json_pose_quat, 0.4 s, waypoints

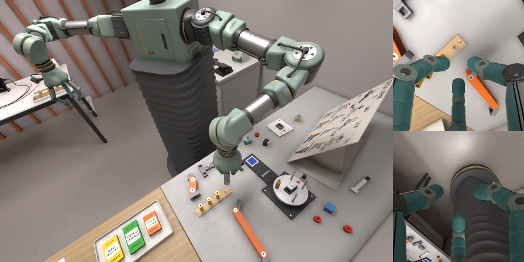R 398 -335 314, 0 0 -100, -100 0 0, 44, tips 0 -30 146, 26 15 146, -26 15 146. L 399 421 130, 0 0 -100, -74 68 0, 27, tips 0 21 146, 18 -11 146, -19 -11 147. Base. Camera 708 543 725, -56 -40 -72, -45 88 -14
{"right": {"position": [0.398, -0.335, 0.314], "rotation": [0.000, 0.706, -0.708, 0.001], "gripper": 0.044, "thumb": [0.000, -0.030, 0.146], "index": [0.026, 0.015, 0.146], "middle": [-0.026, 0.015, 0.146]}, "left": {"position": [0.399, 0.421, 0.130], "rotation": [0.003, 0.403, -0.915, 0.001], "gripper": 0.027, "thumb": [0.000, 0.021, 0.146], "index": [0.018, -0.011, 0.146], "middle": [-0.019, -0.011, 0.147]}, "base": [0.000, 0.000, 0.000]}

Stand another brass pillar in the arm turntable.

{"right": {"rotation": [-0.001, 0.705, -0.709, 0.002], "thumb": [0.000, -0.031, 0.146]}, "left": {"position": [0.449, 0.394, 0.104], "rotation": [0.001, 0.409, -0.913, 0.001], "gripper": 0.026}, "base": [0.000, 0.001, 0.000]}
